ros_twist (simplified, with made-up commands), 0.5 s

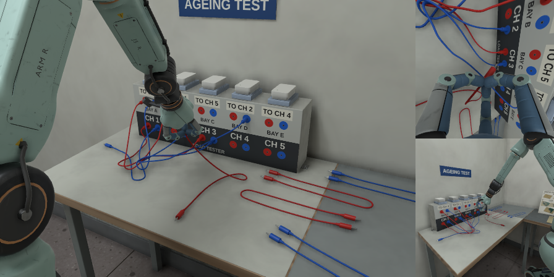R 512 142 134, 52 21 -83, 82 -40 41, 0, tips 0 -8 132, 6 3 130, -6 7 133. Base. Camera -153 -468 546, 71 56 -43, 61 -79 -3

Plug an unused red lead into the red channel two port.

twist: {linear: {x: 0.108, y: 0.174, z: -0.046}, angular: {x: 0.39, y: -0.20, z: -0.94}}
gripper: {position: 0.000}
thumb: {thumb_x: 0.000, thumb_y: 0.000, thumb_z: 0.000}
index: {index_x: 0.000, index_y: 0.000, index_z: 0.000}
middle: {middle_x: 0.000, middle_y: 0.000, middle_z: 0.000}
cmd_vel: {linear: {x: 0.000, y: 0.000}, angular: {z: 0.000}}
